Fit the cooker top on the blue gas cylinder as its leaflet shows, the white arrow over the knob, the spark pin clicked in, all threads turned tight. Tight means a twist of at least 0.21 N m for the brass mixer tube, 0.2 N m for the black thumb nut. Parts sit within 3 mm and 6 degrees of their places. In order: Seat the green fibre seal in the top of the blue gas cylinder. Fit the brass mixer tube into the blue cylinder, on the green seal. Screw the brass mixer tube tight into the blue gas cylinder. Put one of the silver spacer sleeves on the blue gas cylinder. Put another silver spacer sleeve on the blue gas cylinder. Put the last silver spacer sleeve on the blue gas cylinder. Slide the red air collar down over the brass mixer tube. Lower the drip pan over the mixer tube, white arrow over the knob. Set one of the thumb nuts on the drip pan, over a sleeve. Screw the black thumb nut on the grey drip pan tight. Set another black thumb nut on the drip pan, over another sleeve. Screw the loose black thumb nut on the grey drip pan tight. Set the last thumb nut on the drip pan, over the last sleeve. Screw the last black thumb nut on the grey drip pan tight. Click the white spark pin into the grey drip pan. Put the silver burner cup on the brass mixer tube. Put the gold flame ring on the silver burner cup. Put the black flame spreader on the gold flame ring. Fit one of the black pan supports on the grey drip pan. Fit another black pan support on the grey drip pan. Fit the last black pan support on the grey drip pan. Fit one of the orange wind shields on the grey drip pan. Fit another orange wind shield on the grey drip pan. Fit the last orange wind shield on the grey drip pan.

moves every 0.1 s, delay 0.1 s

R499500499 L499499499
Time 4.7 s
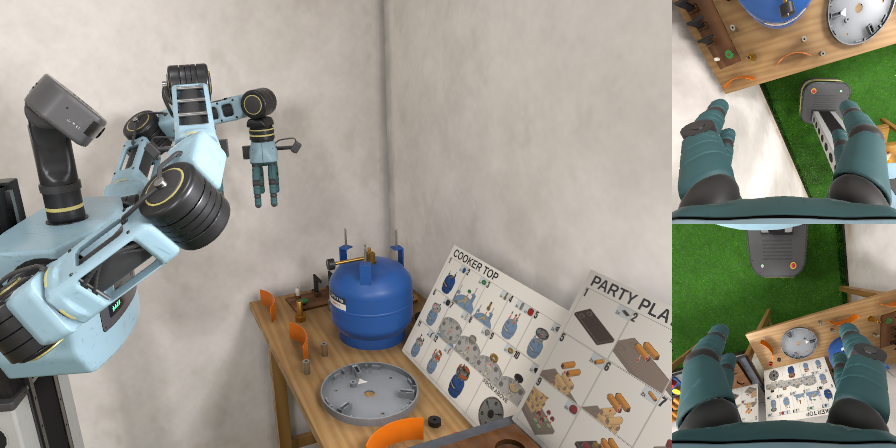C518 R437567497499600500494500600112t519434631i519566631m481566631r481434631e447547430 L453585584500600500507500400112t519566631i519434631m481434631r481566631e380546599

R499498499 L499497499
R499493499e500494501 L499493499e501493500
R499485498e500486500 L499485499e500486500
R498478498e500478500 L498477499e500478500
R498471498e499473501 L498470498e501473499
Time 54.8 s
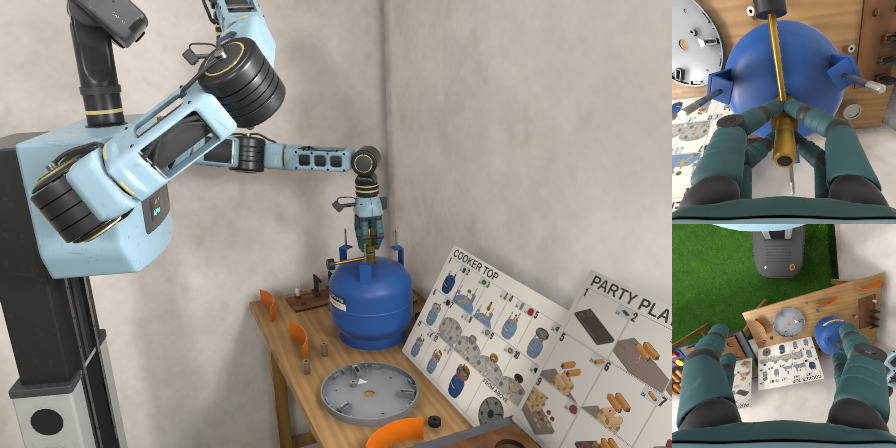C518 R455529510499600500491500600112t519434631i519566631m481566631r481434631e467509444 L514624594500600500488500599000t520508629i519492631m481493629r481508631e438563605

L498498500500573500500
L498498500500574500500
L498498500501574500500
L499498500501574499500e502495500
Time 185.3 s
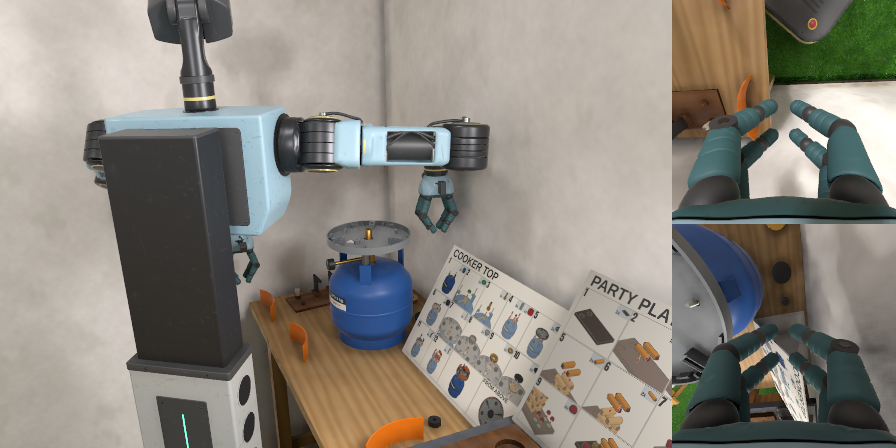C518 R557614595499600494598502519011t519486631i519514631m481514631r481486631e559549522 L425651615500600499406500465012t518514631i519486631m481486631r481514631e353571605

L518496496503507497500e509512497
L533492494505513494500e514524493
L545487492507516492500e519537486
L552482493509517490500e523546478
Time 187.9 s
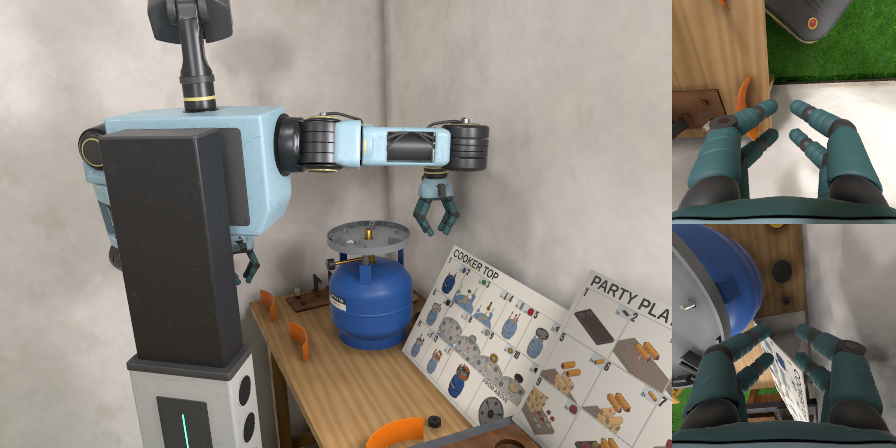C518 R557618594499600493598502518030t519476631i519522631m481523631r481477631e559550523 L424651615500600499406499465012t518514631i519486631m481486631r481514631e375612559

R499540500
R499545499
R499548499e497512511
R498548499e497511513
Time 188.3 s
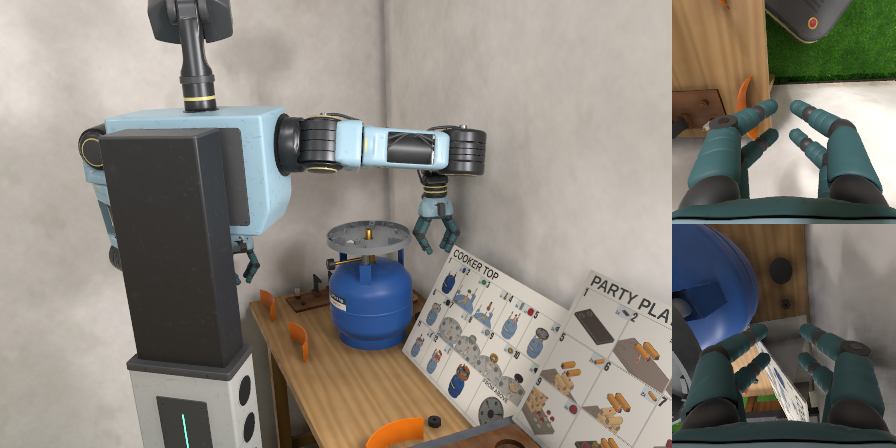C518 R557630594500600492598502518032t519476631i519524631m481524631r481476631e558553525 L424651615500600499406499465012t518514631i519486631m481486631r481514631e375612559

R498548499
R498548499
R499549499
R499549499501500500500
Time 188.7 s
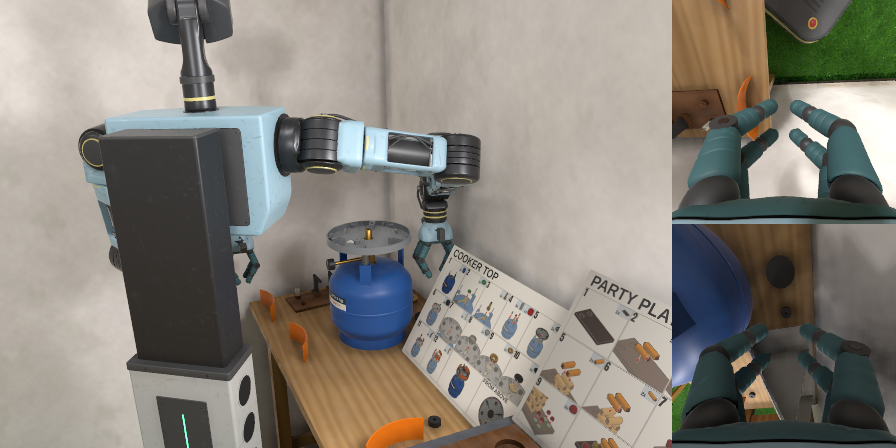C518 R557647594500600492598502518032t519476631i519524631m481524631r481476631e557557529 L424651615500600499406499465012t518514631i519486631m481486631r481514631e375612559

R499547500
R499545499
R499539499
R499533499
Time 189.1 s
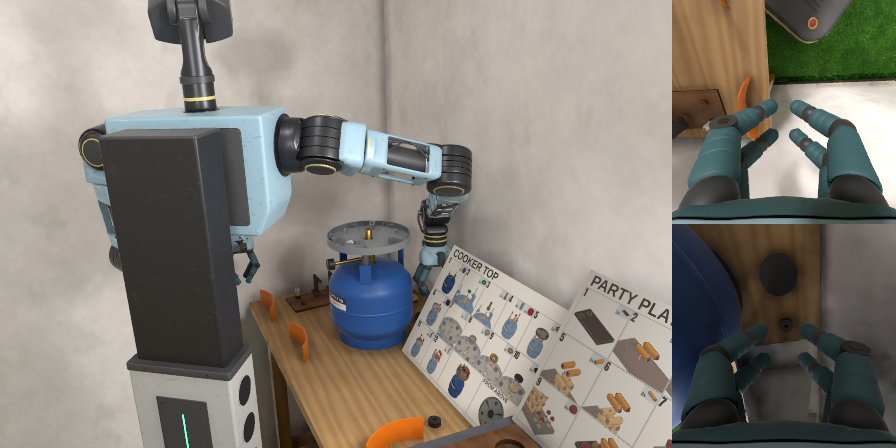C518 R557664594499600492598502518032t519476631i519524631m481524631r481476631e553566536 L424651615500600499406499465012t518514631i519486631m481486631r481514631e375612559

R498524499
R498517500
R499509499
hold
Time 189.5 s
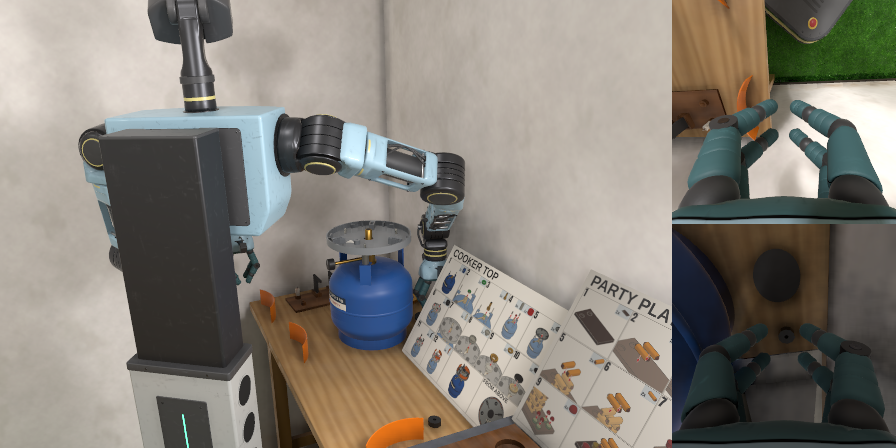C518 R557671594500600492598502519032t519476631i519524631m481524631r481476631e551569538 L424651615500600499406499465012t518514631i519486631m481486631r481514631e375612559

hold
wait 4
R499503500
R500508499
R500514499
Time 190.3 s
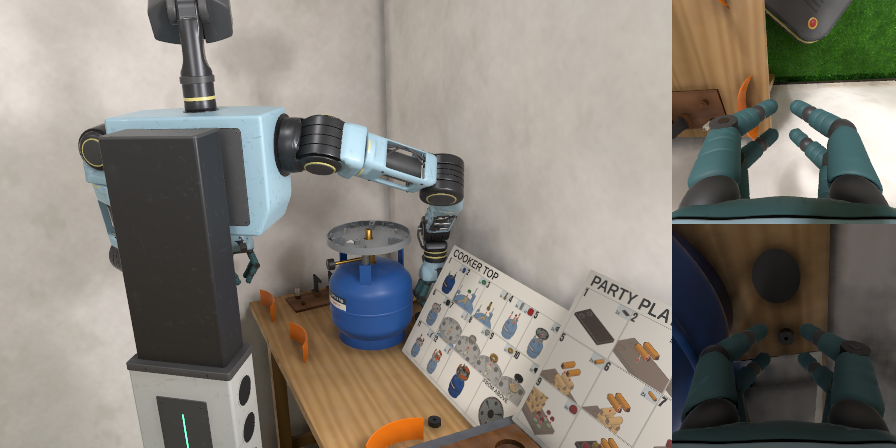C518 R557672594500600493598502518032t519476631i519524631m481524631r481476631e550570539 L424651615500600499406499465012t518514631i519486631m481486631r481514631e375612559

R500518498
R500521499
R500522499
R499519499
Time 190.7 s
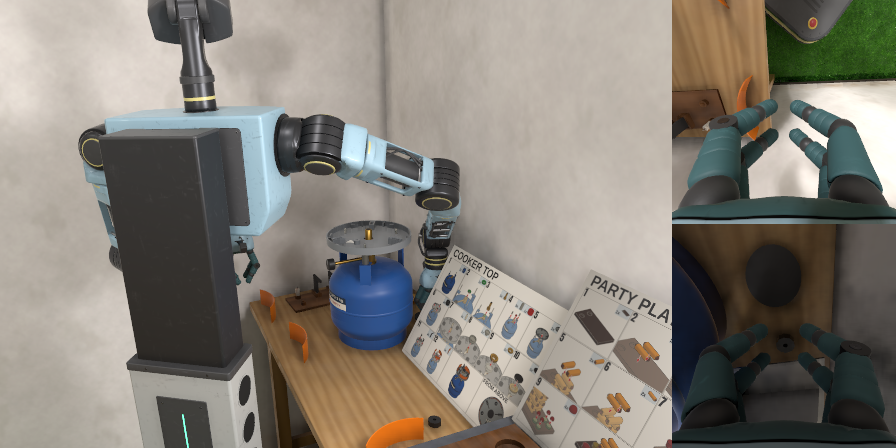C518 R558678594500600492598502518032t519476631i519524631m481524631r481476631e548574541 L424651615500600499406499465012t518514631i519486631m481486631r481514631e375612559

R499515499
R499510499
R499506499
hold
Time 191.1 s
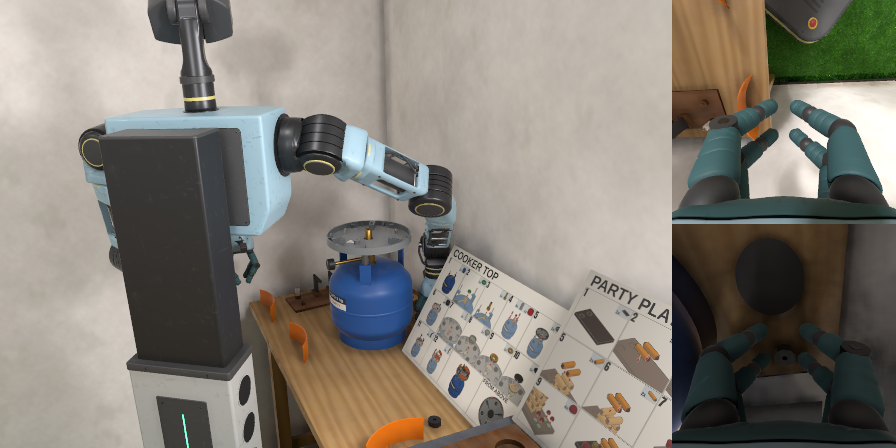C518 R558684594500600493598502518032t519476631i519524631m481524631r481476631e545577543 L424651615500600499406499465012t518514631i519486631m481486631r481514631e375612559

hold
hold
Rm500494500r500505501
Rm500490498r500510498
Rm500490497
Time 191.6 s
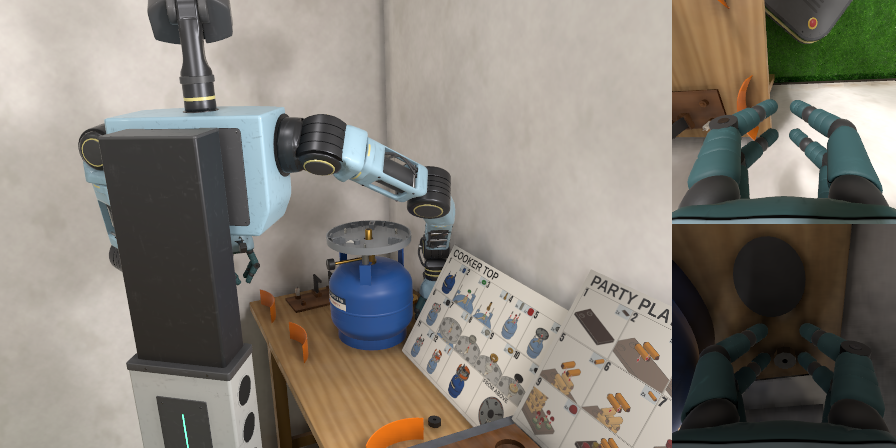C518 R558684594500600493598501519032t519476631i519524631m481522631r481478631e545577543 L424651615500600499406499465012t518514631i519486631m481486631r481514631e375612559

Rm500490497r500510497
Rm500490497r500510497
hold
hold
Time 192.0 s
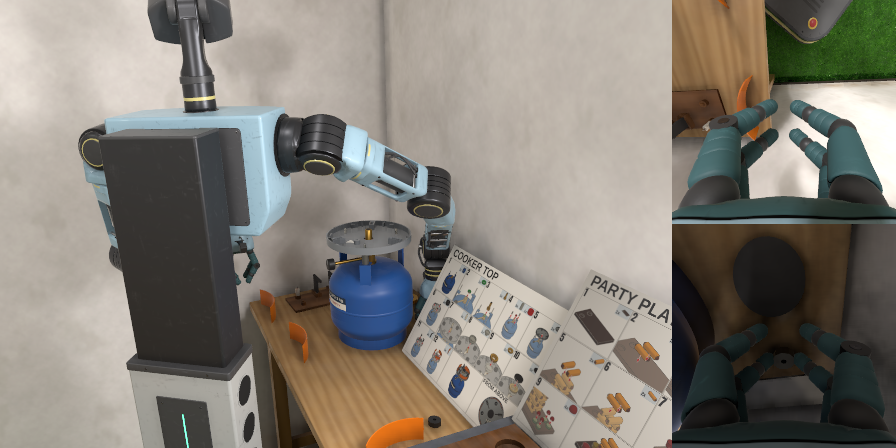C518 R558684594500600493598501519032t519476631i519524631m481518630r481481631e545577543 L424651615500600499406499465012t518514631i519486631m481486631r481514631e375612559

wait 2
R499495499
R499489499
R499481499
R499474499
R499465499
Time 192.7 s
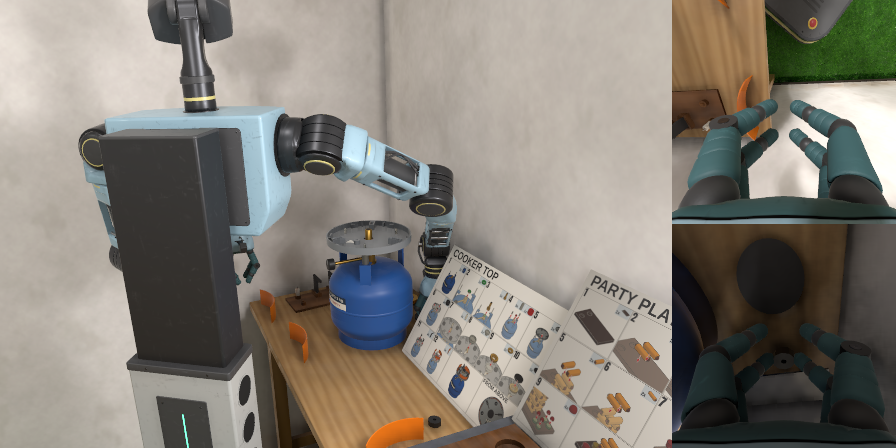C518 R558681594500600493598501519032t519476631i519524631m481518630r481481631e548574541 L424651615500600499406499465012t518514631i519486631m481486631r481514631e375612559

R500458500
R499451500
R499447500500500500500
R499445499
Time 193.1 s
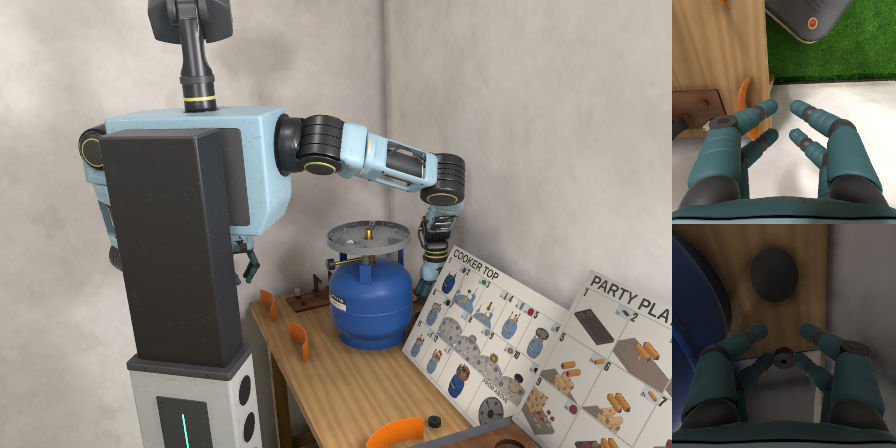C518 R558667594500600493598501519032t519476631i519524631m481518630r481481631e553566535 L424651615500600499406499465012t518514631i519486631m481486631r481514631e375612559

R499444498
R499444499
R499443499
R499443499
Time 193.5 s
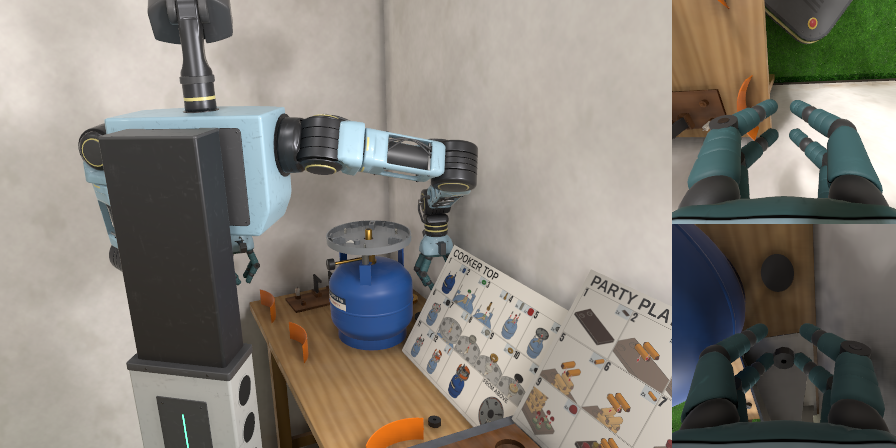C518 R558651594500600494598501519032t519476631i519524631m481518630r481481631e556560530 L424651615500600499406499465012t518514631i519486631m481486631r481514631e375612559

R499443499
R499444500
R499444499
R499444500
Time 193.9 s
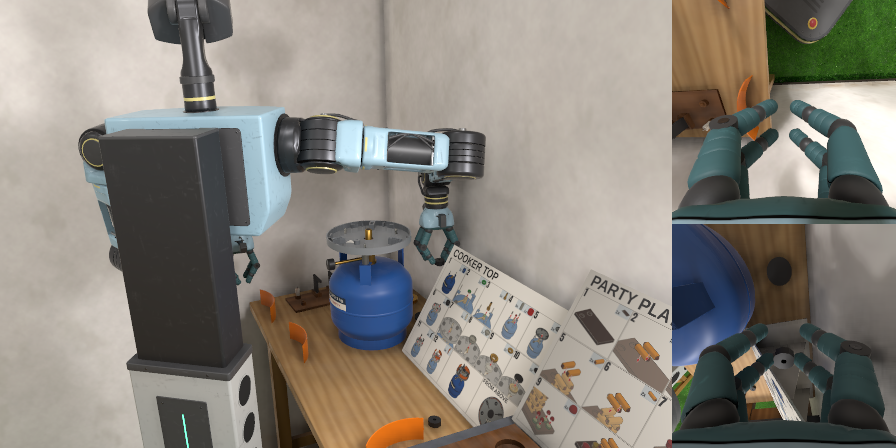C518 R558633594500600494598501519032t519476631i519524631m481518630r481481631e558554525 L424651615500600499406499465012t518514631i519486631m481486631r481514631e375612559

R499446499499501500500
R498457500499507500500
R495469501500515500500
R491479503500525500500e501493504
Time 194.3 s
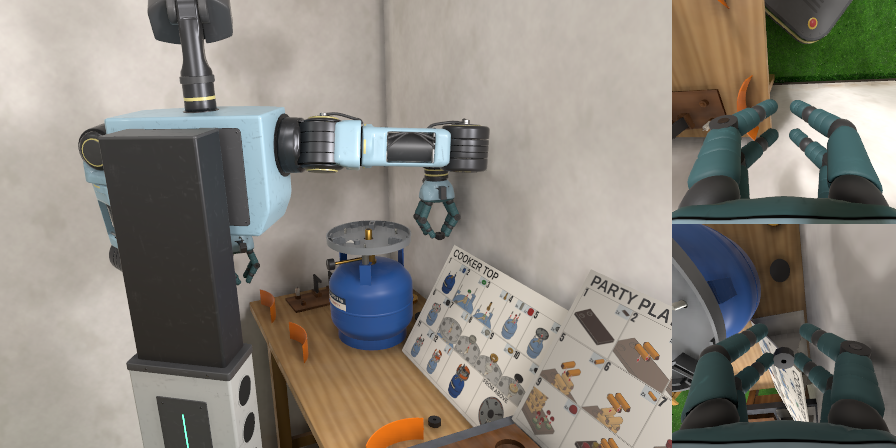C518 R558614594500600493599501515032t519476631i519524631m481518630r481481631e559549522 L424651615500600499406499465012t518514631i519486631m481486631r481514631e375612559

R486483506500533500500
R479485508500540500500
R474487510500545500500
R471488511500548500500
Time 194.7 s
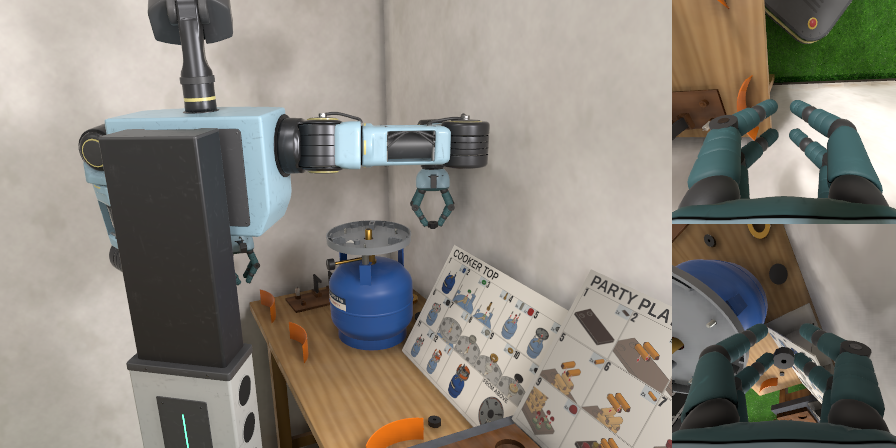C518 R554609596498600494599501484032t519476631i519524631m481518630r481481631e559548523 L424651615500600499406499465012t518514631i519486631m481486631r481514631e375612559

R471490511500549501500
R471492511500548501500
R472494510500546501500
R475496509500540500500
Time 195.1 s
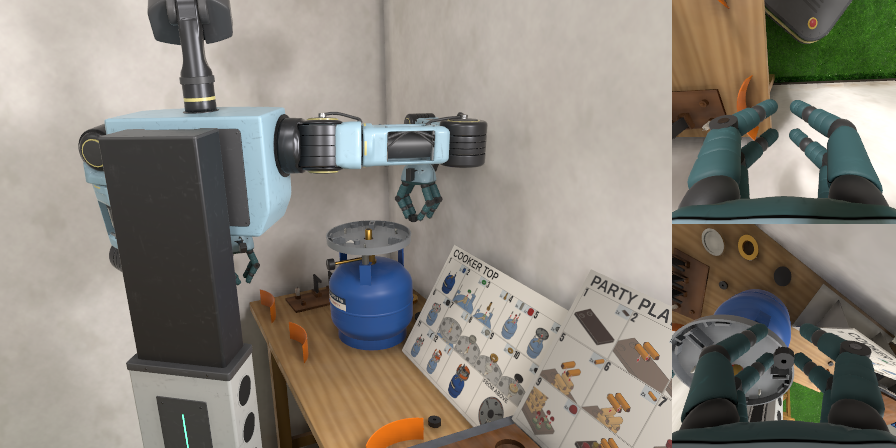C518 R545606599495600496576501435032t519476631i519524631m481518630r481481631e559548526 L424651615500600499406499465012t518514631i519486631m481486631r481514631e375612559

R478499508500534500500
R485502505500526500500
R490504503500518500500
R495503501500510500500
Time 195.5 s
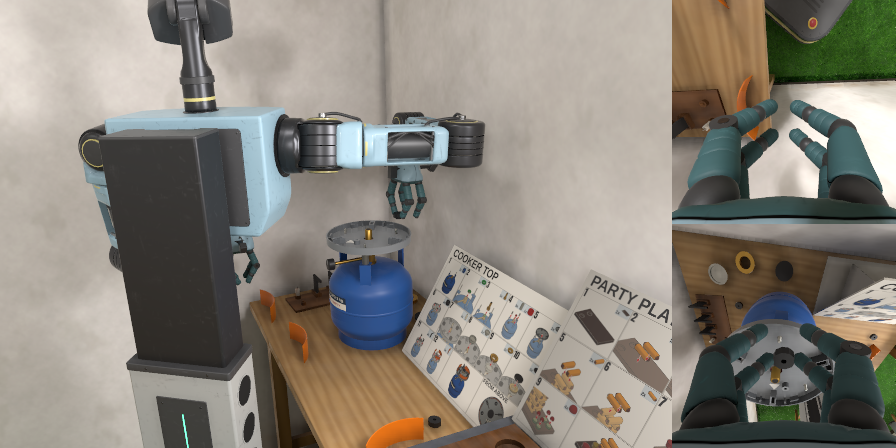C518 R538606602493600498543501410032t519476631i519524631m481518630r481481631e558549529 L424651615500600499406499465012t518514631i519486631m481486631r481514631e375612559

hold
hold
hold
hold
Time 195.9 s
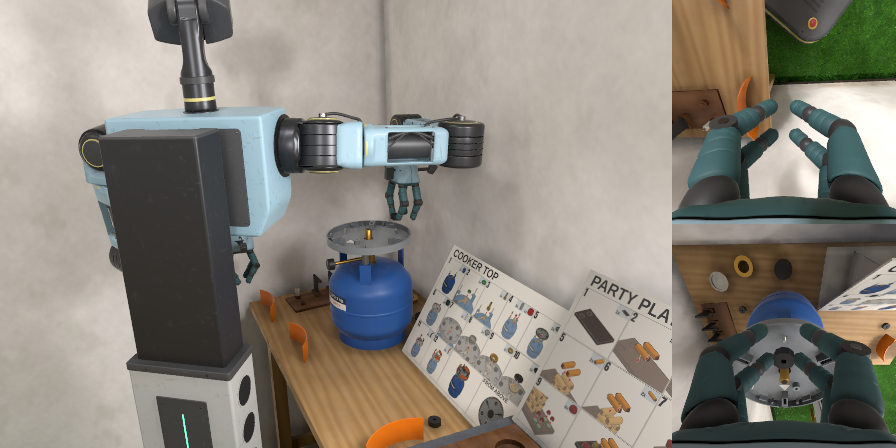C518 R537607603493600498535501406032t519476631i519524631m481518630r481481631e558549529 L424651615500600499406499465012t518514631i519486631m481486631r481514631e375612559

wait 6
R498504499
R499508499
R499513499500500501500
R499514499
R499513499
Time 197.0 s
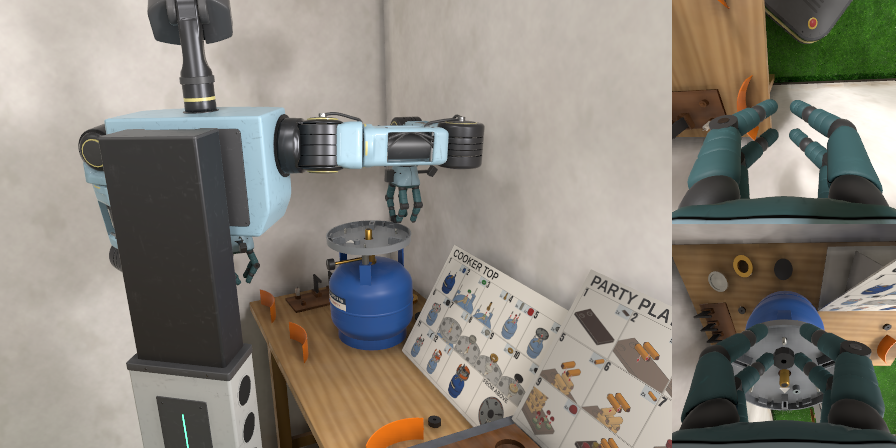C518 R537609603493600498535501406032t519476631i519524631m481518630r481481631e558550529 L424651615500600499406499465012t518514631i519486631m481486631r481514631e375612559

R499511499
R499508499
R498505500
R498502500
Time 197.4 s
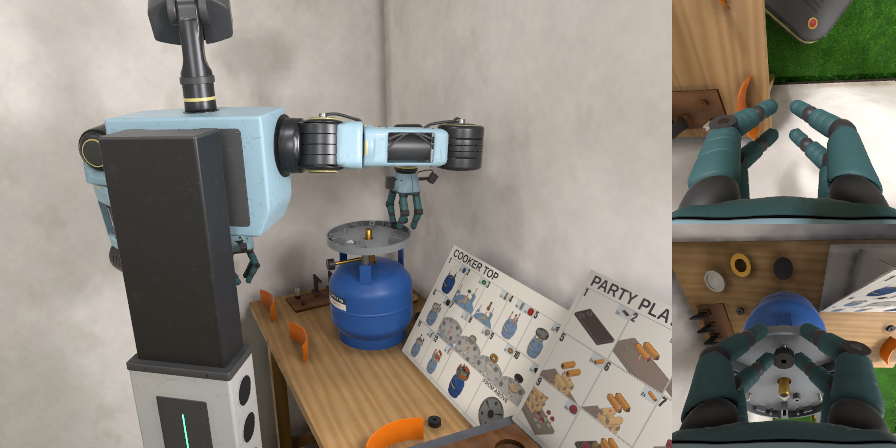C518 R537613602492600498535501406032t519476631i519524631m481518630r481481631e558551529 L424651615500600499406499465012t518514631i519486631m481486631r481514631e375612559

hold
R499500499
hold
hold
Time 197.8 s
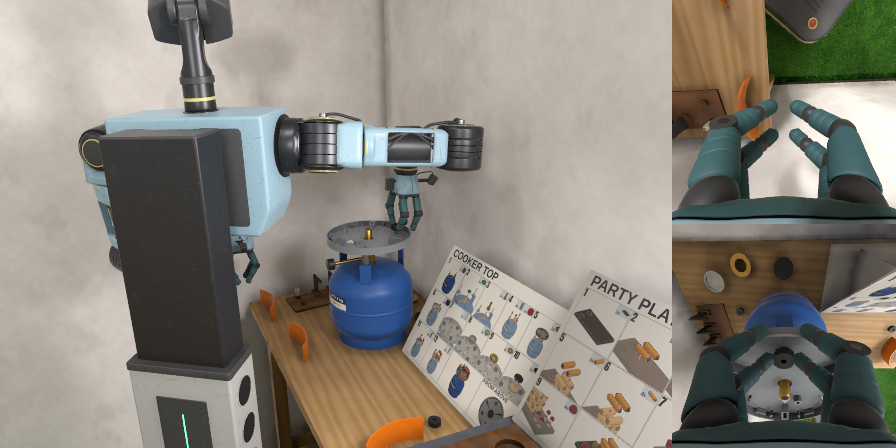C518 R537614603492600498535501406032t519476631i519524631m481518630r481481631e558551529 L424651615500600499406499465012t518514631i519486631m481486631r481514631e375612559

R499503499
R499506499
hold
hold
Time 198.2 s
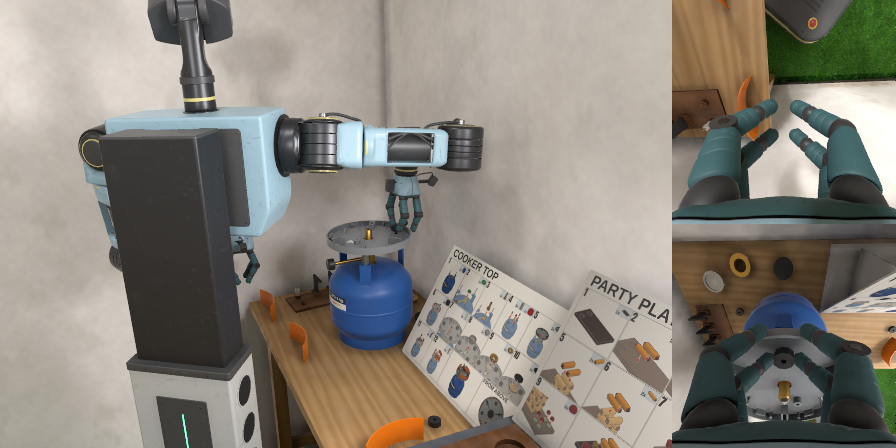C518 R537615603492600498535501406032t519476631i519524631m481518630r481481631e558551529 L424651615500600499406499465012t518514631i519486631m481486631r481514631e375612559

hold
Rm500505500r500496500
Rr500494500
Rm500505499
Rm500504500r500496500
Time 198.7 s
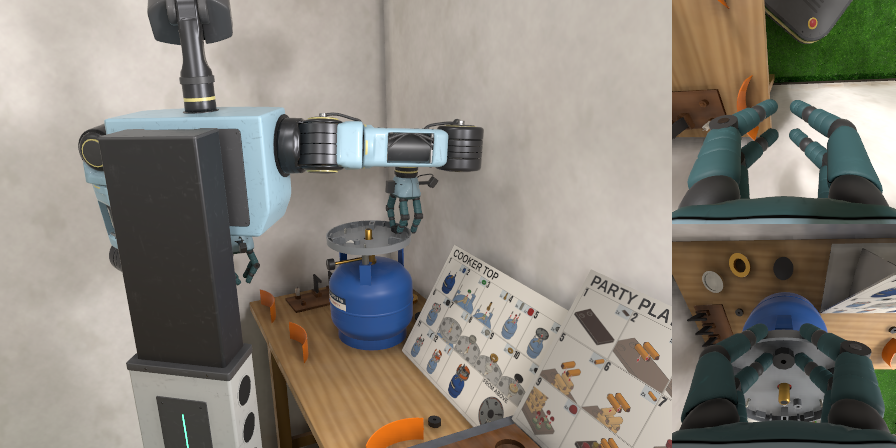C518 R537616602492600498535501406032t519476631i519524631m481521630r481478631e558551529 L424651615500600499406499465012t518514631i519486631m481486631r481514631e375612559

Rm500501500r500499500
Rm500500501r500501500
Rr500502500
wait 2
R499496500t500501500i500499500
R499493499
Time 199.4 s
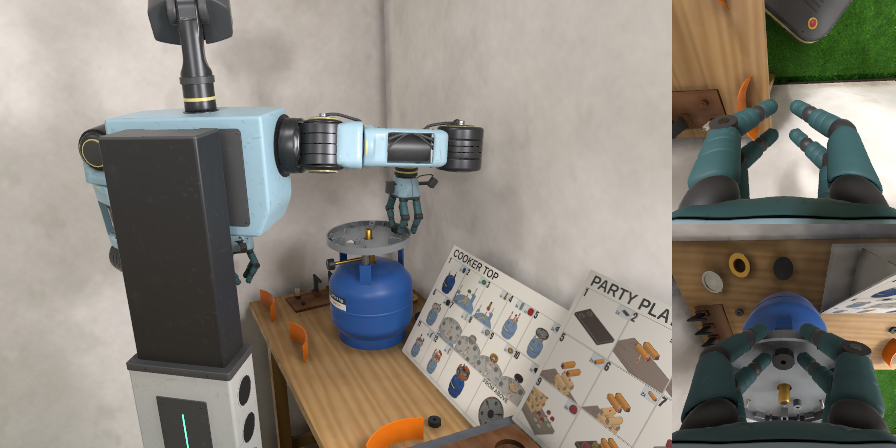C518 R537616602492600498535501406032t519476631i519524631m481523631r481477631e558551529 L424651615500600499406499465012t518514631i519486631m481486631r481514631e375612559

R498489499
R497487499500497500500
R493489498500479499500
R488492496501459498500
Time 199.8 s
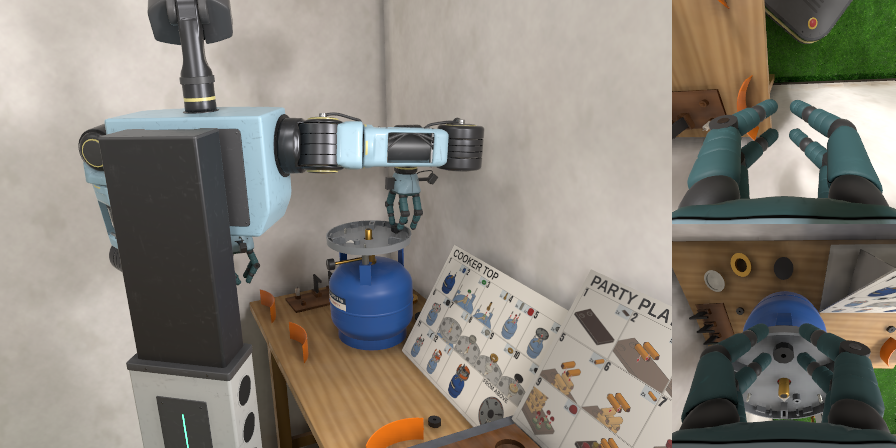C518 R537612602492600498536501407030t519477631i519523631m481523631r481477631e558551529 L424651615500600499406499465012t518514631i519486631m481486631r481514631e375612559

R485496495501443497500
R485497495502436497500e499497506
R490498497502434498500
R494499498503433498500
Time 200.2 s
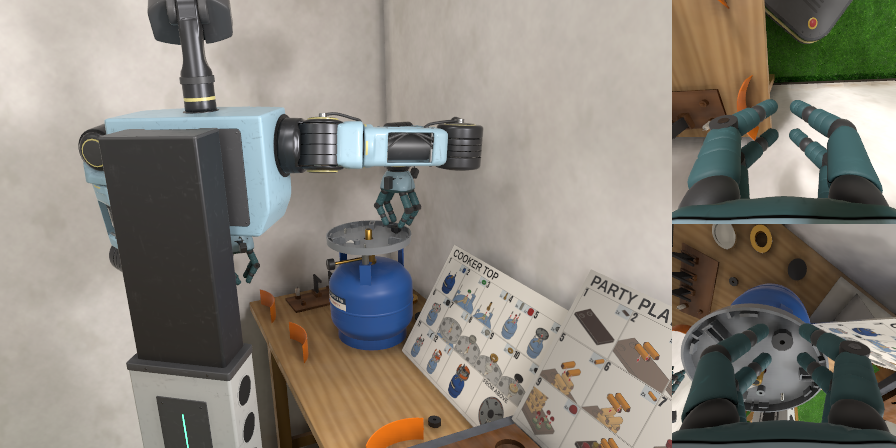C518 R532611601497600497588501453030t519477631i519523631m481523631r481477631e558550530 L424651615500600499406499465012t518514631i519486631m481486631r481514631e375612559

R497499499503433499500
R499500499503437499500
R499499499502455500500
R499499499502475500500
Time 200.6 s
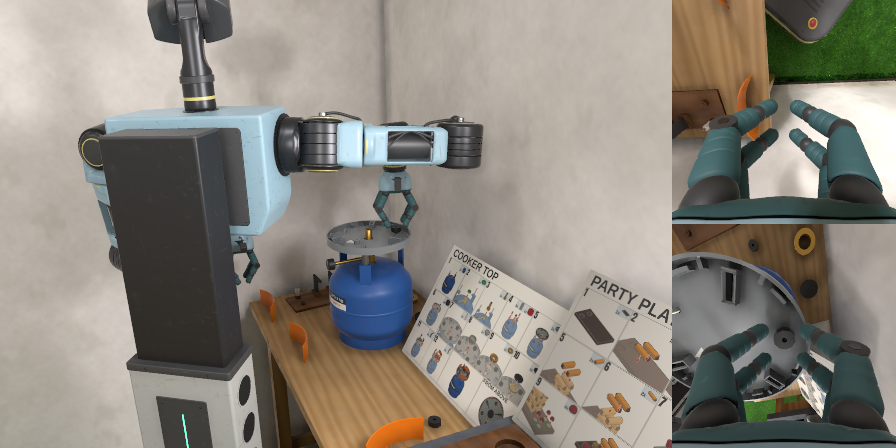C518 R532611601500600499598500522030t519477631i519523631m481523631r481477631e558550530 L424651615500600499406499465012t518514631i519486631m481486631r481514631e375612559

R499499499501491500500
hold
hold
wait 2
R498499499500480500500t500505500i500495500m500496500r500504500
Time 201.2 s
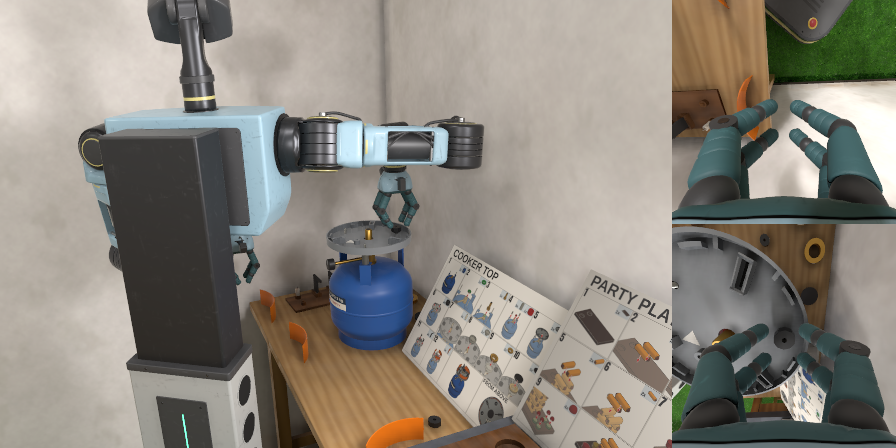C518 R532611601500600500595500530030t519477631i519523631m481523631r481477631e558550529 L424651615500600499406499465012t518514631i519486631m481486631r481514631e375612559

R498500499500459500500
R497500498500443500500t500505500i500495500m500496500
R498501499500438500500t500505500i500495500m500496500r500504500
R498503499500436500500i500496500m500496500r500504500e500498502
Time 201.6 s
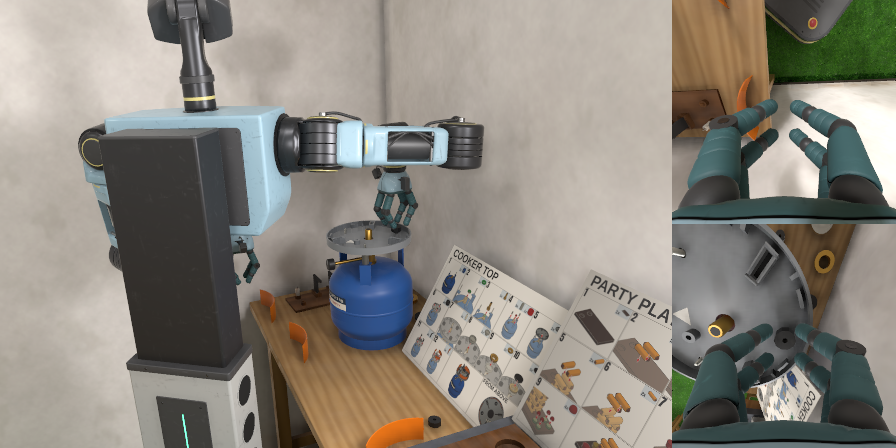C518 R532611601499600500574501567020t519482631i519519631m481519631r481481631e558550529 L424651615500600499406499465012t518514631i519486631m481486631r481514631e375612559

R499506499500436499500m500496500
R499507499500435499500t500504498i500493498m500494498r500506498
R499507499500439500500t500501500i500499500m500498500r500501500
R499505499500456500500
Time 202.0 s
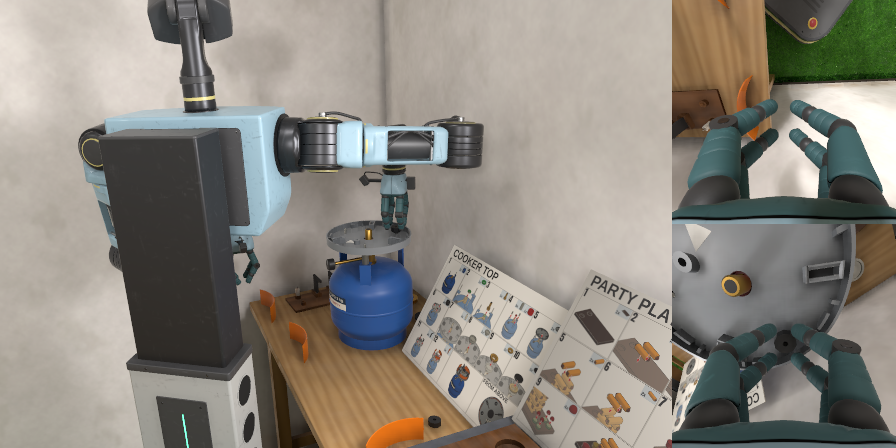C518 R532613601500600500519500598013t519486631i519515631m481515630r481485630e558550529 L424651615500600499406499465012t518514631i519486631m481486631r481514631e375612559

R499502499500476500500m500501501r500499501
hold
Rt500499500
hold
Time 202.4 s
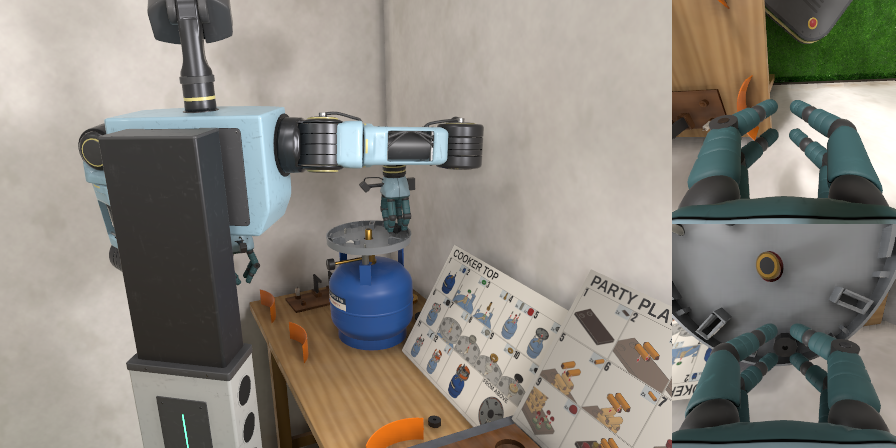C518 R532614601500600500481500598012t519486631i519514631m481515631r481485631e558550529 L424651615500600499406499465012t518514631i519486631m481486631r481514631e375612559

R498499500
Rt500505500i500495500m500496500r500504500
R499499500
Rt500505500m500496500r500504500
Rt500505500i500495500m500495500r500504500
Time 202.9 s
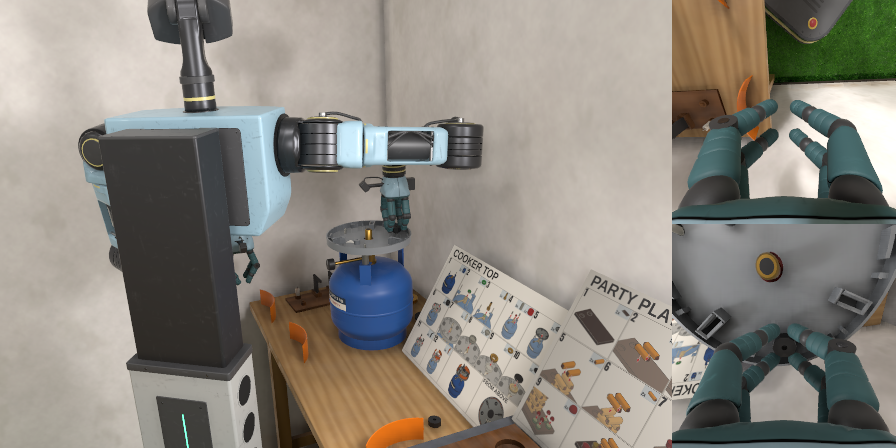C518 R532614601500600500481500598004t519490631i519510631m481512631r481488631e558550530 L424651615500600499406499465012t518514631i519486631m481486631r481514631e375612559

R499500499t500505500i500495500m500495500r500504500
Rt500505500i500495500m500501500r500504500
Rt500502500i500498500m500498499r500501500
Rt500511493i500483490m500481490r500517491
Rt500520487i500470479m500468480r500529481
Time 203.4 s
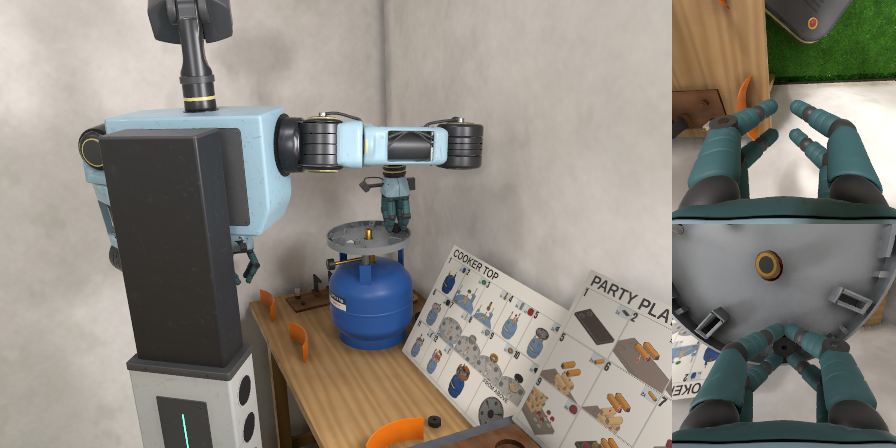C518 R532614601500600500481500598000t519494632i519507632m481511631r481491631e558550529 L424651615500600499406499465012t518514631i519486631m481486631r481514631e375612559

R499500500t500518489i500472481m500471482r500527483
R499499500500513500500t500519488i500469478m500472481r500529480
R499499500500535500500
R498499499500557500500t500521487i500467476m500471479r500531478
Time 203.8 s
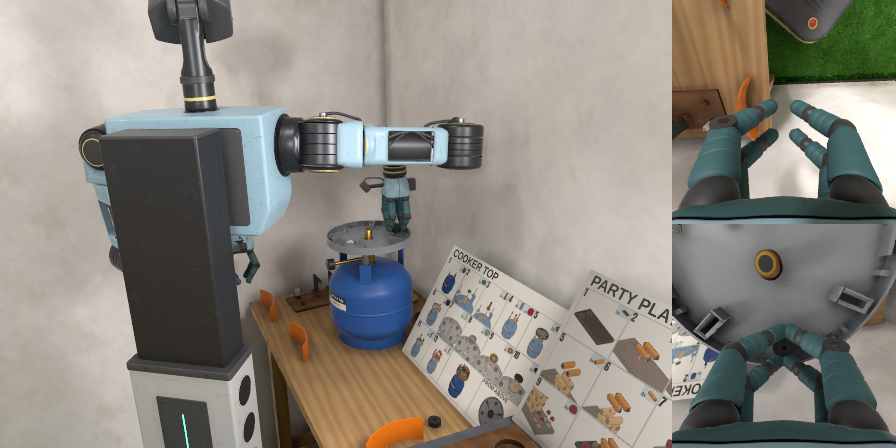C518 R532615601500600500483500599000t519496629i519506630m481504629r481494630e558550530 L425651615500600499406499465012t518514631i519486631m481486631r481514631e375612559

R498499499500569500500t500523484i500464471m500470476r500532474
R498499499500574500500t499524483i500462467m500467472r500535470
R498499499500575500500t499525482i500461465m500466470r500536468e500499501
R498499499500576500500
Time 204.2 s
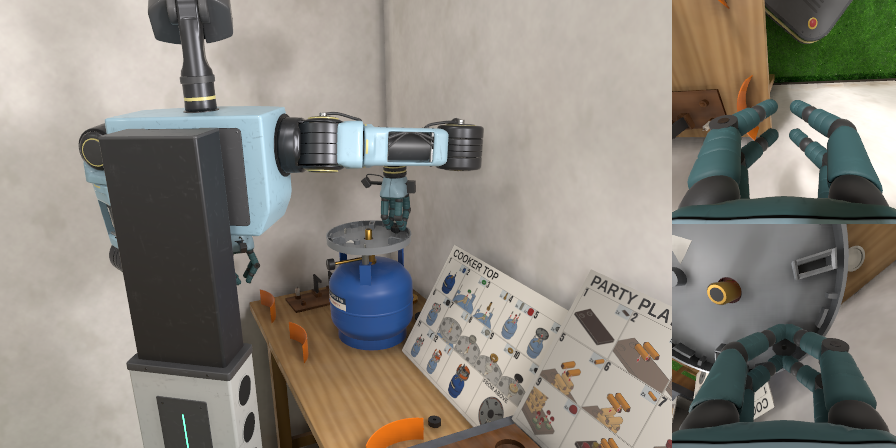C518 R532615601500600499559501581000t519497629i519505630m481502628r481496629e558551530 L425651615500600499406499465012t518514631i519486631m481486631r481514631e375612559

R499499499500576500500
R499499499500576500500
R499499499500576499500i500460464
R499499499500576499500
